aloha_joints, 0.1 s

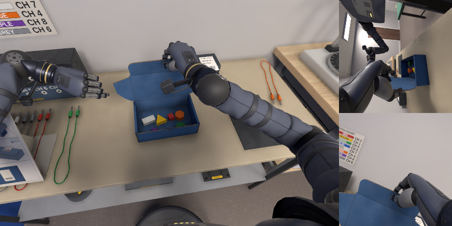R joints 40 36 -49 128 -3 -63 69, 564 -66 283, 63 35 -69, 73 1 68, 0, tips 16 42 124, 16 54 126, 6 45 63, -10 42 57, -22 41 52. L joints 49 42 -38 83 117 -85 -123, 547 160 199, 39 -60 -69, 74 65 -15, 18, tips 15 -23 124, 15 -70 126, 6 -44 74, -10 -40 66, -22 -39 60. Torso joints 754. Camera 122 -11 616, 58 -9 -81, -15 -99 0
[0.854, 0.741, -0.667, 1.445, 2.044, -1.486, -2.154, 0.19, 0.015, -0.023, 0.124, 0.015, -0.070, 0.126, 0.006, -0.044, 0.074, -0.010, -0.040, 0.066, -0.022, -0.039, 0.060, 0.703, 0.636, -0.852, 2.240, -0.045, -1.094, 1.203, 0.00, 0.016, 0.042, 0.124, 0.016, 0.054, 0.126, 0.006, 0.045, 0.063, -0.010, 0.042, 0.057, -0.022, 0.041, 0.052, 0.754]

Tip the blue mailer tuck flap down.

[0.856, 0.738, -0.669, 1.439, 2.043, -1.488, -2.155, 0.19, 0.015, -0.024, 0.125, 0.015, -0.070, 0.126, 0.006, -0.044, 0.075, -0.010, -0.040, 0.066, -0.021, -0.039, 0.060, 0.549, 0.652, -0.869, 2.257, -0.366, -0.945, 1.296, 0.00, 0.018, 0.069, 0.110, 0.022, 0.026, 0.111, 0.006, 0.044, 0.063, -0.011, 0.042, 0.056, -0.021, 0.042, 0.051, 0.754]
